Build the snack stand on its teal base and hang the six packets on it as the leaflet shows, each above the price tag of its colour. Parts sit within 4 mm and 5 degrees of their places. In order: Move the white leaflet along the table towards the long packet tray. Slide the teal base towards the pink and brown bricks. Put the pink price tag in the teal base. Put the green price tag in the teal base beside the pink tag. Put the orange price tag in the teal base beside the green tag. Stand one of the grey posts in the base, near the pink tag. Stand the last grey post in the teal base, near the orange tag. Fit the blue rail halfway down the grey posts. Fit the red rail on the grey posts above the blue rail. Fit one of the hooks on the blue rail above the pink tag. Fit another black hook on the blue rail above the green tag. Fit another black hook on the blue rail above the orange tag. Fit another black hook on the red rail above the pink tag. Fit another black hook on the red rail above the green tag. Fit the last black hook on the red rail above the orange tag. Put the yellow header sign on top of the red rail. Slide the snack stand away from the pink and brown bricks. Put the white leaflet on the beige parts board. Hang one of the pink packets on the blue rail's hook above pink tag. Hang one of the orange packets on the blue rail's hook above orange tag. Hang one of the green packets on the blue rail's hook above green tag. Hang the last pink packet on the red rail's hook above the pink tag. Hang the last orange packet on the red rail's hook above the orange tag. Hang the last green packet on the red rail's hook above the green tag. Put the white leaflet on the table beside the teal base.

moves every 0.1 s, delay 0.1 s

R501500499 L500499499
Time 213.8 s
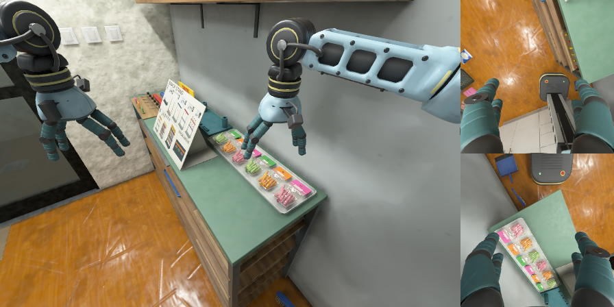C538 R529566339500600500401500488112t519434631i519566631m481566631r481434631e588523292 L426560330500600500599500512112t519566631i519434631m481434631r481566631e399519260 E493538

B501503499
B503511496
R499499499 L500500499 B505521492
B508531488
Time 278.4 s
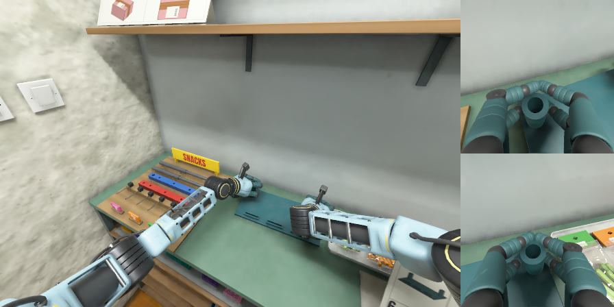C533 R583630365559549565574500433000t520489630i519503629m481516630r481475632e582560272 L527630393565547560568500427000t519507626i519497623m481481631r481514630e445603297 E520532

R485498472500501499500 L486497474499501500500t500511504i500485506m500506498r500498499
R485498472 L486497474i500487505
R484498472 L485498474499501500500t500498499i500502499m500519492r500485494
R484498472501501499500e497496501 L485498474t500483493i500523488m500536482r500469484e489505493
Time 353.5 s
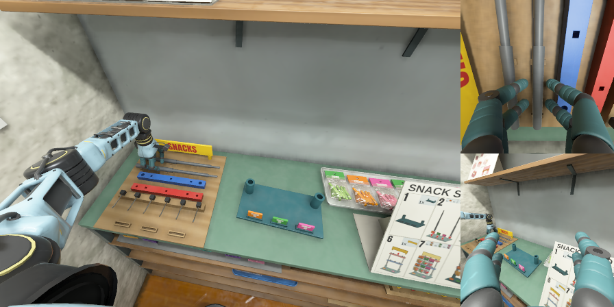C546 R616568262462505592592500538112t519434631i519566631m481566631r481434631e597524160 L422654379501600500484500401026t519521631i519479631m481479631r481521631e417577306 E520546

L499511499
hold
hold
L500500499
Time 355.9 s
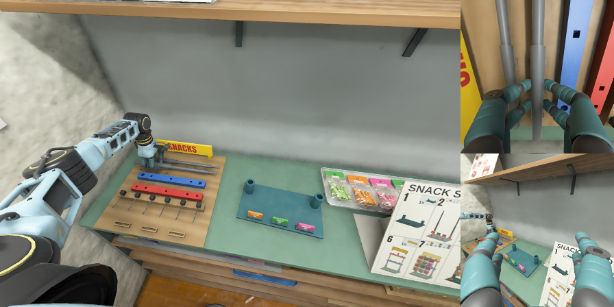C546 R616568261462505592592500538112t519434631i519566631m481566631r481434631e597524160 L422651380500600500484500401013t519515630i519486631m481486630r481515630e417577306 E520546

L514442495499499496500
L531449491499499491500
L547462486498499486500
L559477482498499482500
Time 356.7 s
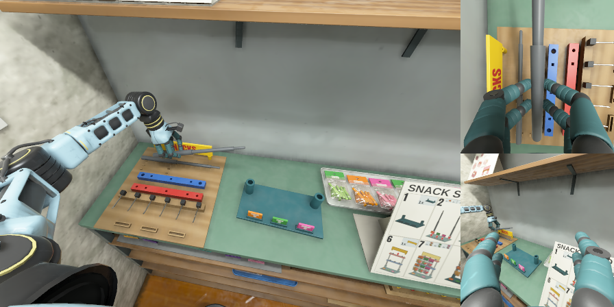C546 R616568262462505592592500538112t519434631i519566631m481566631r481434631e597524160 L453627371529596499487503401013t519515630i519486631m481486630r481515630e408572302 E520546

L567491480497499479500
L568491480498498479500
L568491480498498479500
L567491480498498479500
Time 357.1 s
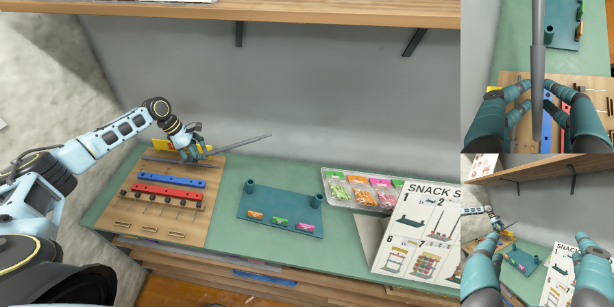C546 R616568262462505592592500538112t519434631i519566631m481566631r481434631e597524160 L478624365551586498490503401013t519515630i519486631m481486630r481515630e409575301 E520546

L567491480498498479500
L568491480498498479500
L568492480499498479500
L568492480499498480500e522520501
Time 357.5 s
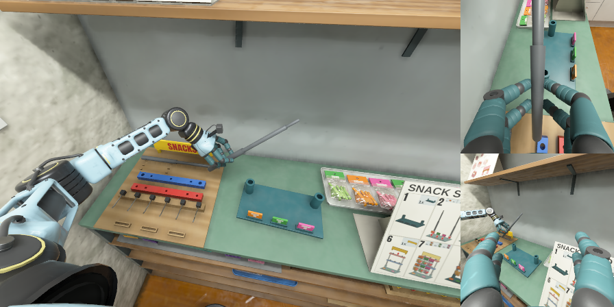C546 R616568262462505592592500538112t519434631i519566631m481566631r481434631e597524160 L503620358571571497493503400013t519515630i519486631m481486630r481515630e413581301 E520546

L567492480499498480500e525521501
L567491480498498479500e529523500
L567492480498498479500
L568492480499498479500
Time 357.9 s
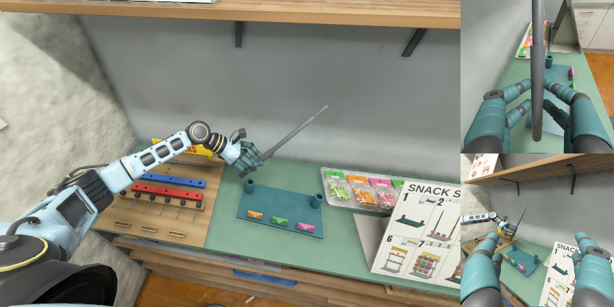C546 R616568262462505592592500538112t519434631i519566631m481566631r481434631e597524160 L528617352586551498496503400013t519515630i519486631m481486630r481515630e422589302 E520546

L568492480499498480500
L568491480499497480500
L567492480498497480500
L567492481498497479500
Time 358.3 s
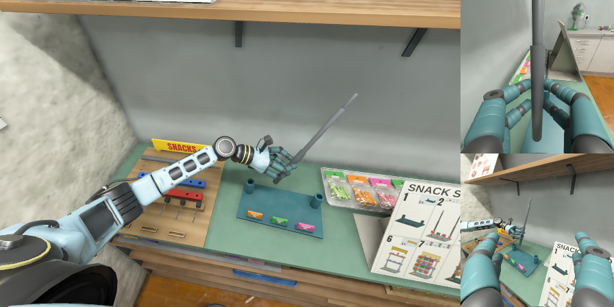C546 R616568262462505592592500538112t519434631i519566631m481566631r481434631e597524160 L553614345596529499498502400013t519515630i519486631m481486630r481515630e437598300 E520546

L565494481499497480500
L557502483499498483500
L546511486499498486500
L529518490i500537475
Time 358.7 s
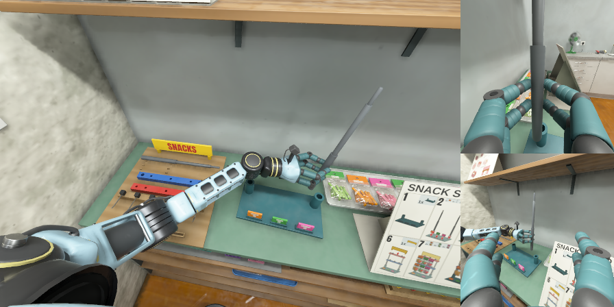C546 R616568262462505592592500538112t519434631i519566631m481566631r481434631e597524160 L575613339600506500500500400013t519515630i519486631m481486630r481515630e457605293 E520546

L514521494500498496500
L504516497
L500507499500499499500
hold
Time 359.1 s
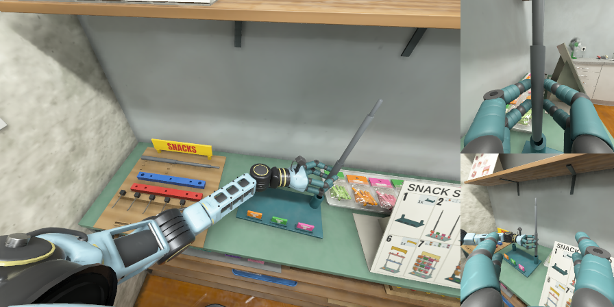C546 R616568262462505592592500538112t519434631i519566631m481566631r481434631e596524160 L581619338600501502502500400013t519515630i519486631m481486630r481515630e468607288 E520546

L499500499
hold
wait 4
L497499500
hold
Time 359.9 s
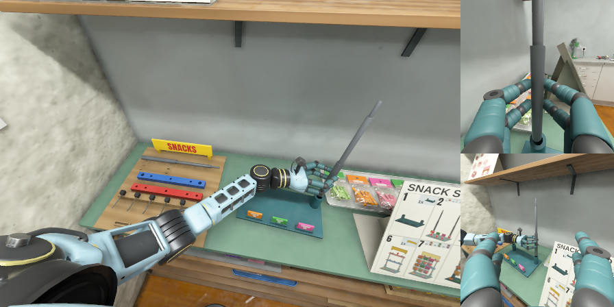C546 R616568262462505592592500538112t519434631i519566631m481566631r481434631e597524160 L581619338600500502502500400013t519515630i519486631m481486630r481515630e469607287 E520546

hold
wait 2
L499500499
L499502498
L499503497
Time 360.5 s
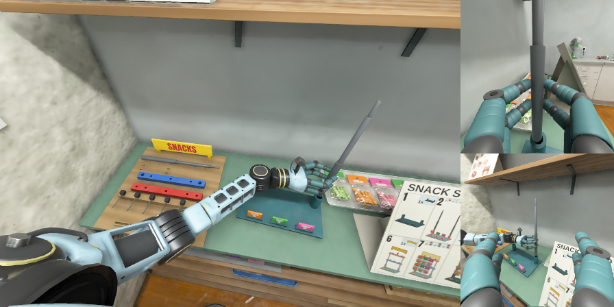C546 R616568262462505592592500538112t519434631i519566631m481566631r481434631e597524160 L581619338600500502502500400013t519515630i519486631m481486630r481515630e468607287 E520546

L498503497t499475487i500537474
L498502498
L498502499
L499503499
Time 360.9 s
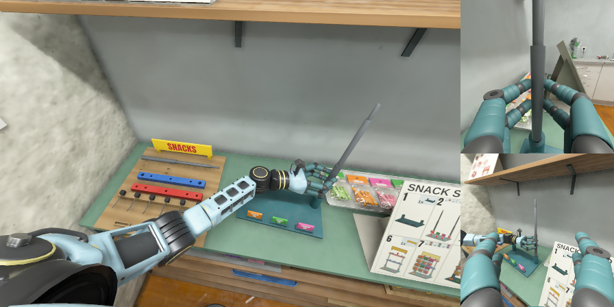C546 R616568262462505592592500538112t519434631i519566631m481566631r481434631e597524160 L581621337600500502502500400013t518515630i519486630m481486630r481515630e469607286 E520546

L499504499
L499505500
L498506500
L498505500
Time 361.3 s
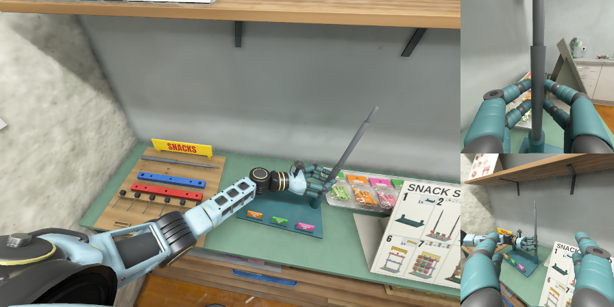C546 R616568262462505592592500538112t519434631i519566631m481566631r481434631e597524160 L581622337600500502502500400013t518515630i519486630m481486630r481515630e469607286 E520546

L498505499
hold
hold
hold
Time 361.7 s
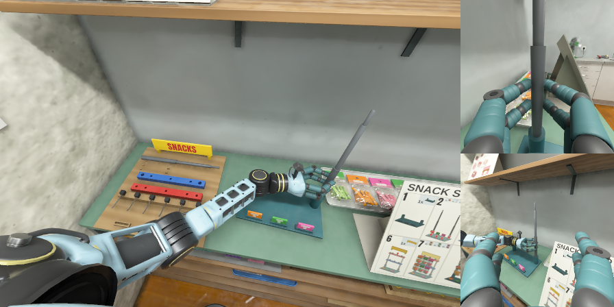C546 R616568262462505592592500538112t519434631i519566631m481566631r481434631e597524161 L581624337600500502502500400013t518515630i519486630m481486630r481515630e470607286 E520546

L499506500
L498514500
L498519500
L499521500
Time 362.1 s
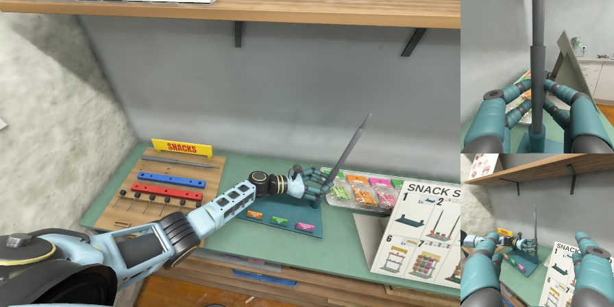C546 R616568262462505592592500538112t519434631i519566631m481566631r481434631e597524161 L581628337600500502502500400013t518515630i519486630m481486630r481515630e472607286 E520546

L499519500
L498517500
L498513500499500501500
L499509500
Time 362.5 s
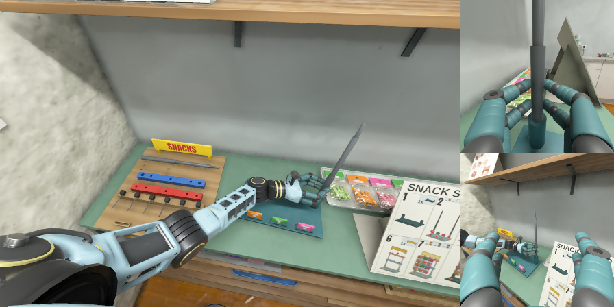C546 R616568262462505592592500538112t519434631i519566631m481566631r481434631e596524161 L581634337600500502502500400013t518515630i519486630m481486630r481515630e476605286 E520546

L499505500499500501500
hold
L498500500
hold
hold
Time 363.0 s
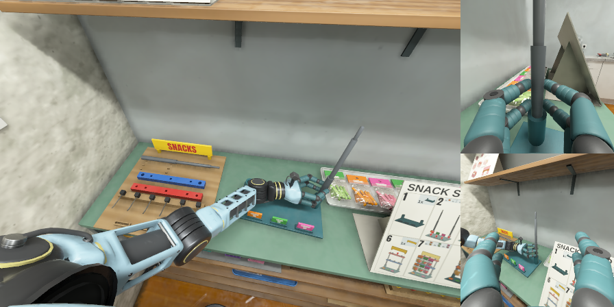C546 R616568262462505592592500538112t519434631i519566631m481566631r481434631e597524161 L581636337600501502502498400013t518515630i519486630m481486630r481515630e478603287 E520546

Lt500487495i500521490m500520491r500479490
Lt500499500i500499500m500499500r500499500
Lt500502500i500498500m500498500r500502500
Lt500504500i500496500m500496500r500504500
Lt500510500i500489500m500490500r500511500
Lt500513500i500488500m500488500r500513500
Lt500509500m500491500r500509500
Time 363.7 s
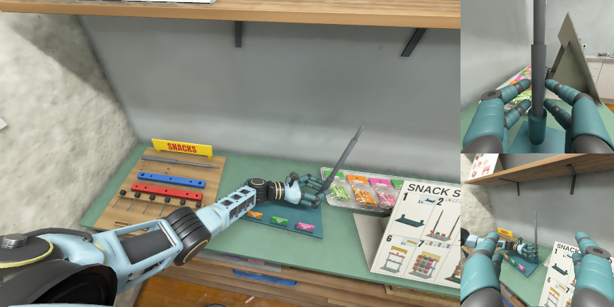C546 R616568262462505592592500538112t519434631i519566631m481566631r481434631e597524161 L581637337600501502502498400023t518520631i519481631m481481631r481519631e478603287 E520546

Lt500503500i500495500
hold
hold
hold
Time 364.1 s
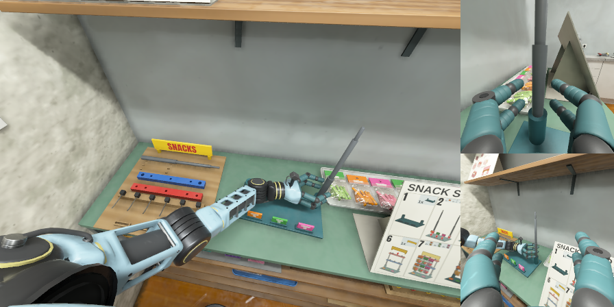C546 R616568262462505592592500538112t519434631i519566631m481566631r481434631e597524160 L581636337600501502502498400040t518528631i519472631m481472631r481528631e478603287 E520546

hold
hold
L490499500
L480498500
L465495500e460520493
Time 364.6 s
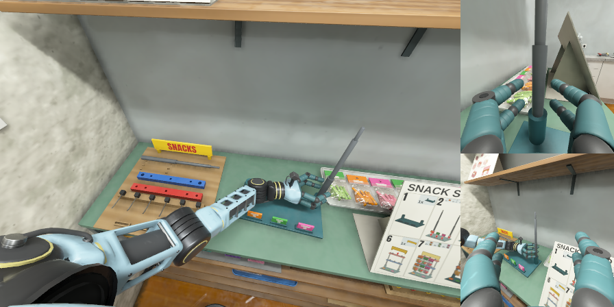C546 R616568262462505592592500538112t519434631i519566631m481566631r481434631e597524160 L580636337600501502502498400040t518528631i519472631m481472631r481528631e477604286 E520546

L454491500500500500500
L441490503501500504500
L433491507502500508500
L429493512504500513500
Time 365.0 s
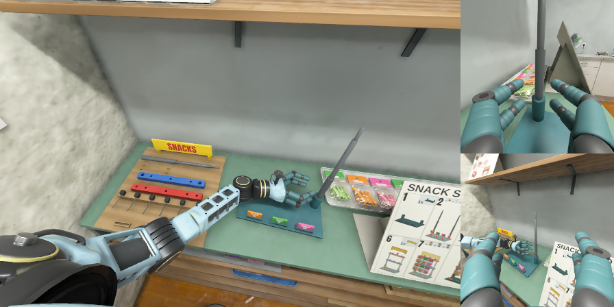C546 R616568262462505592592500538112t519434631i519566631m481566631r481434631e597524160 L565634338600504502502499400040t518528631i519472631m481472631r481528631e459611284 E520546

L428495517505500517500e431486514
L428496521505500520500
L428497522505500522500
L428498523506500522500
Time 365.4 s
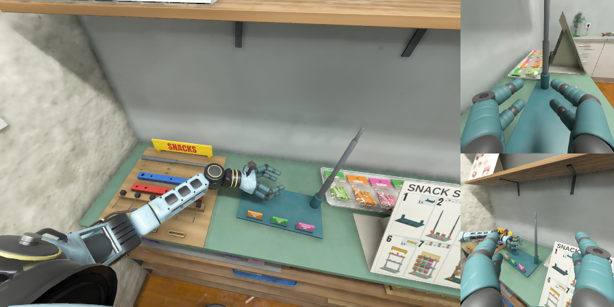C546 R616568262462505592592500538112t519434631i519566631m481566631r481434631e597524161 L540633344597524504503505400040t518528631i519472631m481472631r481528631e434608287 E520546

L428498523506500522500
L428498522506500522500
L428498523505500522500
L429498523506500523500
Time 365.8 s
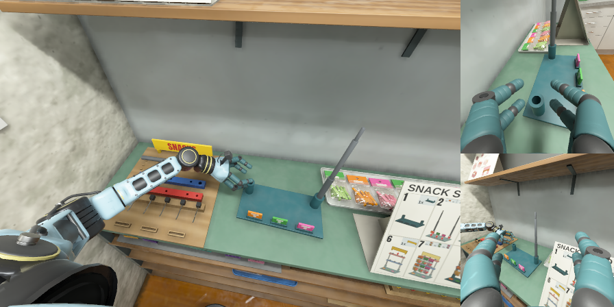C546 R616568262462505592592500538112t519434631i519566631m481566631r481434631e597524160 L514634351587549507501512401040t518528631i519472631m481472631r481528631e416597290 E520546

L429498523506500523500
L429498523506500523500
L429498523505499523500e479469503
L429498523505499523500
